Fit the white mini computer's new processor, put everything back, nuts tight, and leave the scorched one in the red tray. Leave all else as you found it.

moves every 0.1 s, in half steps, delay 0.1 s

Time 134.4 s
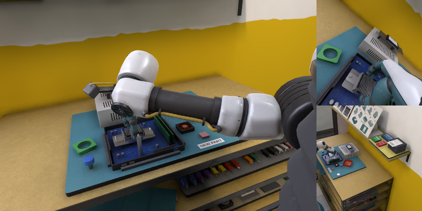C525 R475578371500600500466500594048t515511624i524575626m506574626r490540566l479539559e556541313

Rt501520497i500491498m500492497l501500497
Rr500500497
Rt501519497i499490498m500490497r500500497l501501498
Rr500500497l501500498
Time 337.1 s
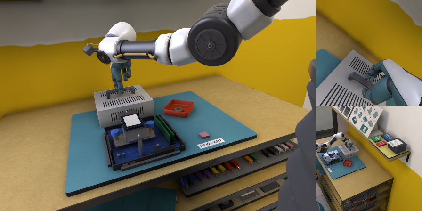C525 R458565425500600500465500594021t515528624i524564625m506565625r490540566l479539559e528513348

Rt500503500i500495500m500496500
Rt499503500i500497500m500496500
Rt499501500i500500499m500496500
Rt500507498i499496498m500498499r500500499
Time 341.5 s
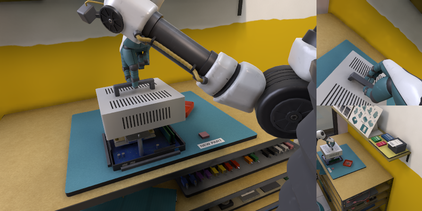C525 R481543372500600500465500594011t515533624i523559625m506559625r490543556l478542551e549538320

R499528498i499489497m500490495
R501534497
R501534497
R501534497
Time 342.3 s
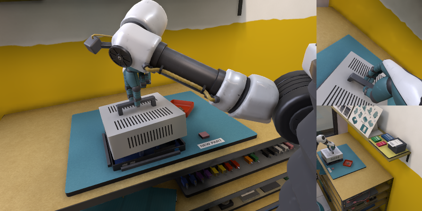C525 R480557372500600500465500594011t515533624i524558626m507559625r490543556l478542551e555540318

R501514497
R501510497
R501508497
hold
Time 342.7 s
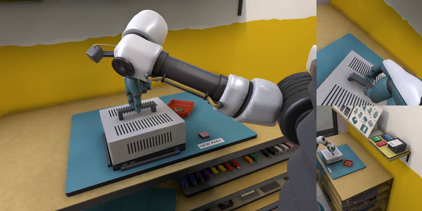C525 R480560372500600500465500594011t515533624i524558626m507558625r490543556l478542551e557540317

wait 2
R499500498t501511497i499495498m499495498
Rt500501500i500500501m500500501
Rt500498500i500502500m500502500
Rt500496500i500504500m500504500
Rt500491499i500512499m500510499r500499502l500499501
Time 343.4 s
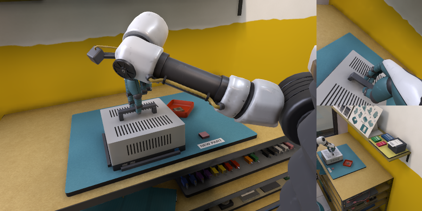C525 R481561372500600500466500594014t515530624i524560626m507560625r490543556l478542551e557540317

Rt500491500m500509500r500497503l501498505
Rt500496500i500507499r500498506l500499504
Rt500500501i500501500m500502501r500499504l501498504
Rl501499504
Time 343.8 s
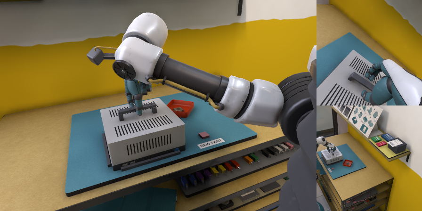C525 R481561372500600500465500594032t515522624i524570625m507569625r490540561l478540555e557540317

Rr500500502l501499504
Rr500500502
Rr500500502
Rr500500502l500500501
Rr500500502
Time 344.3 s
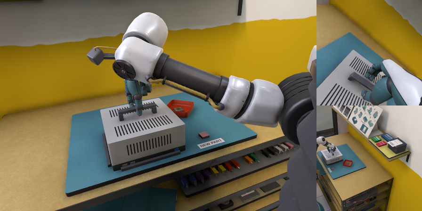C525 R481561372500600500465500594031t515523625i524570625m507570625r490540564l479539559e557540317

Rr500500502
hold
R500496500
hold
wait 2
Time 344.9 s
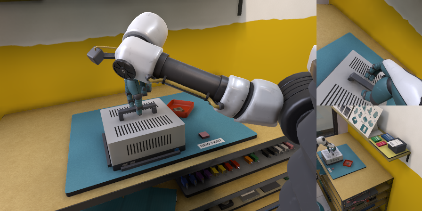C525 R481561372500600500465500594031t515523625i524570625m507570625r490540566l479539560e557540317

R501474497
R501452497
R499438498
R501440497
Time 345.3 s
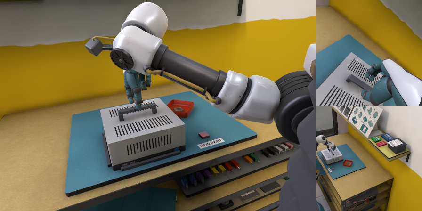C525 R481556372500600500465500594031t515523625i524570625m507570625r490540566l479539560e556540318

R501438497
R501442497
R499460498
hold
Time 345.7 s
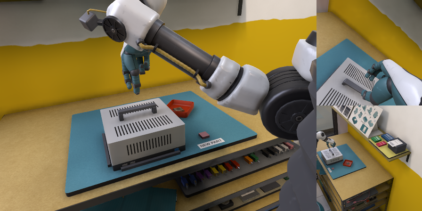C525 R481544372500600500465500594031t515523625i524570625m507570625r490540566l479539560e551538320

hold
hold
hold
hold
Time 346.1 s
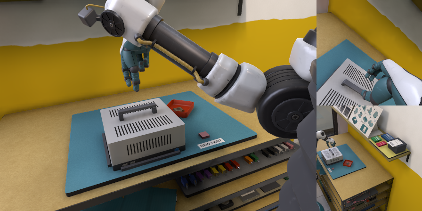C525 R480544372500600500465500594031t515523625i524570625m507570625r490540566l479539560e550538320

hold
hold
hold
hold
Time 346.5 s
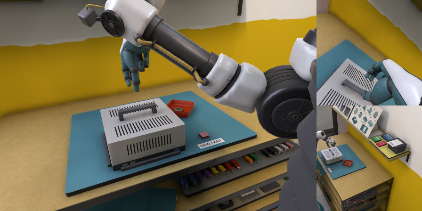C525 R480544372500600500465500594031t515523625i524570625m507570625r490540566l479539560e550538320

done
